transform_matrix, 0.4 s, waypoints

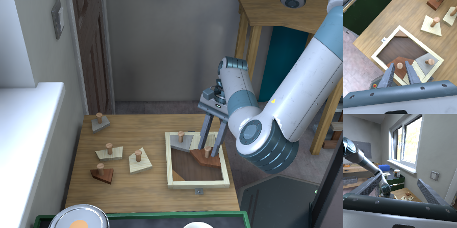R 421 -51 514, 15 99 -7, 98 -15 -8, 128. L 380 293 50, 12 31 -94, 94 -35 0, 38. Camera 246 1128 858, 23 -74 -63, -95 -31 3
right matrix: 0.088 0.985 0.149 0.421 0.058 -0.154 0.986 -0.051 0.994 -0.078 -0.071 0.514; gripper: 0.128
left matrix: 0.329 0.937 0.116 0.380 0.886 -0.349 0.306 0.293 0.328 0.002 -0.945 0.050; gripper: 0.038

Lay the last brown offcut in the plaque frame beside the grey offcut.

right matrix: 0.087 0.985 0.149 0.421 0.058 -0.154 0.986 -0.051 0.995 -0.077 -0.071 0.514
left matrix: 0.329 0.937 0.117 0.381 0.885 -0.349 0.307 0.294 0.329 0.003 -0.944 0.064
